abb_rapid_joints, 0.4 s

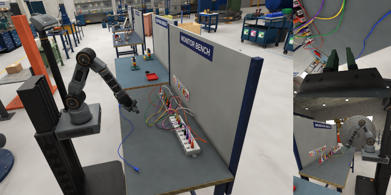R joints 13 21 133 72 33 -23, 442 15 125, 33 46 -83, -72 -44 -53, 24. Torso joints 573. Base. Camera 387 -1137 853, 12 86 -49, 98 -18 -8
MoveAbsJ [12.6,21.2,132.6,72.1,33.1,-22.5], vmax, fine, tool0;
g_MoveTo 23.8;
Set_torso [573.4];
Set_base [0.0,0.0,0.0];

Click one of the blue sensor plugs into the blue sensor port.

MoveAbsJ [0.8,23.6,137.6,81.9,35.3,-12.2], vmax, fine, tool0;
Set_base [0.1,0.0,0.0];
